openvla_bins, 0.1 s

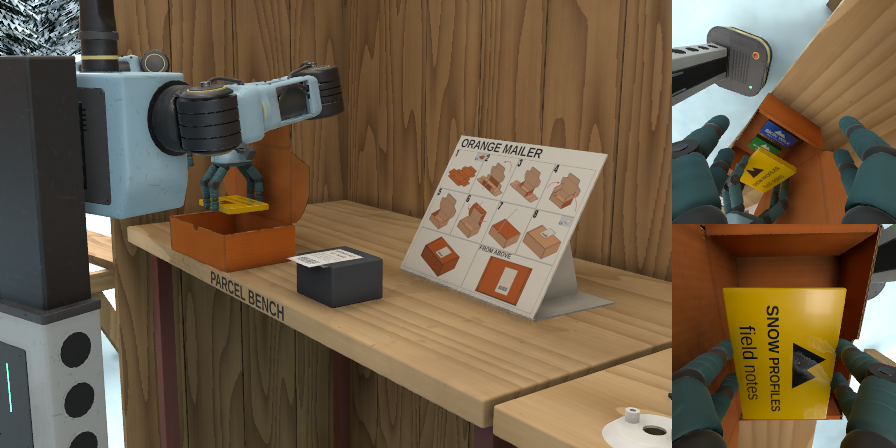R -222 -49 1763, 1 98 21, -81 13 -58, 89, tips 19 -52 131, 19 53 131, -19 53 131, -19 -52 131. L -380 -142 1867, 16 99 -1, 33 -4 94, 103, tips 19 60 131, 19 -59 131, -19 -59 131, -19 60 131. Base. Camera 1289, 0 -98 -20

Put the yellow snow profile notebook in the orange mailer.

128 141 131 128 128 128 170 128 128 128 128 128 128 128 128 128 128 128 128 128 128 128 128 128 128 235 128 128 128 128 128 128 128 128 128 128 128 128 128 128 128
